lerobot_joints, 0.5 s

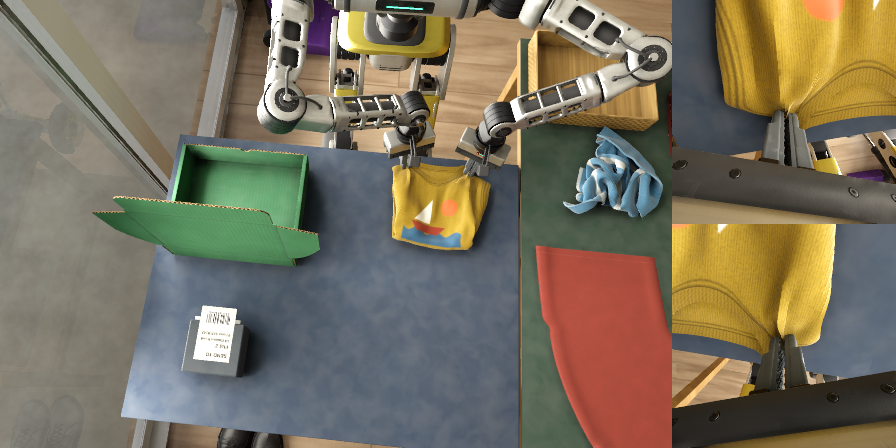R joints 87 5 -109 111 69 -73 91, 312 51 15, 16 6 -98, 35 -94 0, 4. L joints 96 61 -125 134 -118 61 -123, 320 209 15, 15 -7 -99, -40 -92 0, 3. Torso joints 379. Base. Camera 855 -78 1220, -29 -3 -96, -8 100 0
{"right_j1.pos": 86.5, "right_j2.pos": 4.8, "right_j3.pos": -109.5, "right_j4.pos": 111.1, "right_j5.pos": 68.7, "right_j6.pos": -72.8, "right_j7.pos": 90.8, "right_grip.pos": 4, "left_j1.pos": 96.1, "left_j2.pos": 60.9, "left_j3.pos": -124.8, "left_j4.pos": 134.1, "left_j5.pos": -117.6, "left_j6.pos": 61.5, "left_j7.pos": -123.5, "left_grip.pos": 3, "t1.pos": 379.0, "forward.pos": 0.0, "left.pos": 0.0, "turn_left.pos": 0.0}

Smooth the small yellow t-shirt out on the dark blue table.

{"right_j1.pos": 86.8, "right_j2.pos": 4.9, "right_j3.pos": -108.8, "right_j4.pos": 110.9, "right_j5.pos": 70.0, "right_j6.pos": -73.3, "right_j7.pos": 90.5, "right_grip.pos": 6, "left_j1.pos": 96.7, "left_j2.pos": 60.8, "left_j3.pos": -124.3, "left_j4.pos": 134.5, "left_j5.pos": -117.0, "left_j6.pos": 62.8, "left_j7.pos": -122.8, "left_grip.pos": 0, "t1.pos": 378.6, "forward.pos": 0.0, "left.pos": 0.0, "turn_left.pos": 0.0}
